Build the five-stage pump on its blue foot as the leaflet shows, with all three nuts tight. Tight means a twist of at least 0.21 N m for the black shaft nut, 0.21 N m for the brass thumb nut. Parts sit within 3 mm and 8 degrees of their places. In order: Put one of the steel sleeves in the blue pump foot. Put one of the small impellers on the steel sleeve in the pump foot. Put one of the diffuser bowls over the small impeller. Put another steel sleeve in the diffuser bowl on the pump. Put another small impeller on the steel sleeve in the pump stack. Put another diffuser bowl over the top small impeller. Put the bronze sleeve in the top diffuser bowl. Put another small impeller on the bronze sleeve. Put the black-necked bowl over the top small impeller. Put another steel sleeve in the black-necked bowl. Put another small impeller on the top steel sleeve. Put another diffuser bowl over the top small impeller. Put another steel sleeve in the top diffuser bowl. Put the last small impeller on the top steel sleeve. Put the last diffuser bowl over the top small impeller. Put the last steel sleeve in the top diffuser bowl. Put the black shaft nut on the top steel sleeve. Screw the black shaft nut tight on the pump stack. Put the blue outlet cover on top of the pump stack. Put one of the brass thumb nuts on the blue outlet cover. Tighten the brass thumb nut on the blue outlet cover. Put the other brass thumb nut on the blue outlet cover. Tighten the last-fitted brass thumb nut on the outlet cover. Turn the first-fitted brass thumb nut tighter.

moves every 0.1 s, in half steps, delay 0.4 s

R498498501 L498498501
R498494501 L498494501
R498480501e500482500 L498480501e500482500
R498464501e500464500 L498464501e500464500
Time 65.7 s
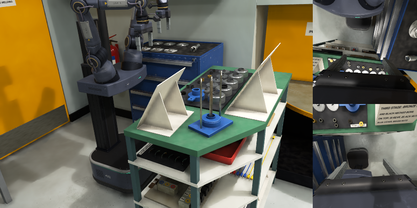C524 R481576609500600500451500413110e403514618 L509568685500600500549500587110e472512754

R498450501e500454500 L498450501e500454500
R496444502e500454500 L498444501e500454500
R499448503e500456500 L498448501e500456500
R498454501e500456500 L496456502e500456500
R498466501e502458499 L496466502e500458500
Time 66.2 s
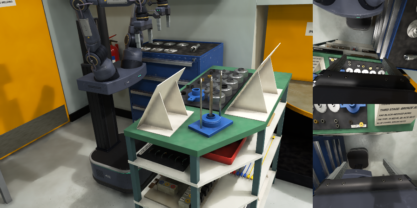C524 R481570609500600500451500413110e403508618 L509561685500600500549500587110e473507754

R498476501e500464500 L498476501e500464500
L499492503
hold
hold
hold
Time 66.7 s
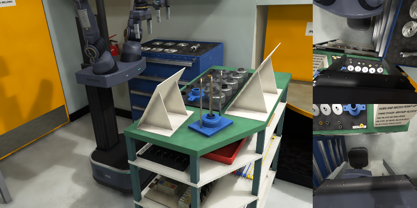C524 R481559609500600500451500413110e403497618 L509551685500600500549500587110e472496754

R495498498 L498498501500500500460
R481498485 L498498501500500500460
R464498467 L498498501500500500460
R444498446
R430500433 L496498502500500500460
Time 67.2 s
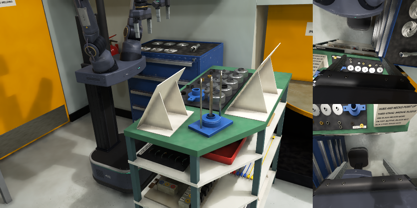C524 R480559609500600500451500413110e403497618 L509551685500600500549500587110e472495754

R421498427 L496500502500500500460
R423498426 L498500501499500498468
R424498427
R423500426 L498498501500500500500
R423498426
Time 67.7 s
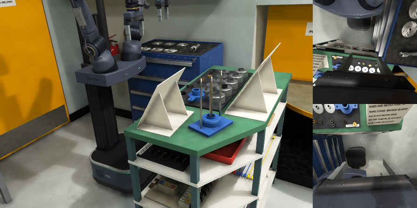C524 R466559595500600500451500413110e393497622 L509551685500600500549500587060e472495754

R426498431
R439498442
R455498459
R477498478
hold
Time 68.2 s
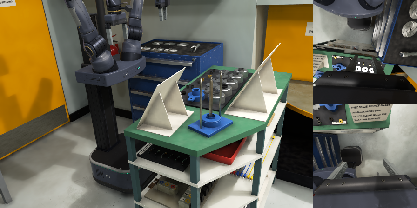C524 R447559576500600501451501413110e387496626 L509551684500600500549500587042e473495754

hold
hold
hold
R497498504
R498498505 L497498504
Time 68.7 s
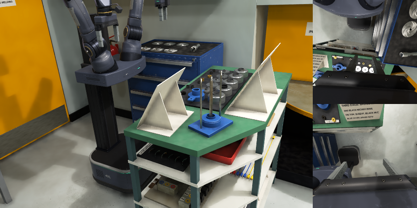C524 R441559570500600500451500413110e387496626 L509551685500600500549500587042e473495754

hold
L497498504
hold
hold
B502498500
B507491499
